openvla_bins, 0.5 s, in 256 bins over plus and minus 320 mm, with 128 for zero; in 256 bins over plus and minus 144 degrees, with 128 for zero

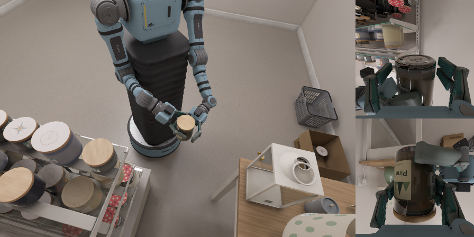R 41 44 836, 81 57 17, 40 -73 54, 77. L 26 68 868, -61 66 -44, 79 53 -31, 102. Camera 1636, 7 -57 -82

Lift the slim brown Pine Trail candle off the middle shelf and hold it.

128 128 128 128 128 128 143 128 129 127 128 128 128 217
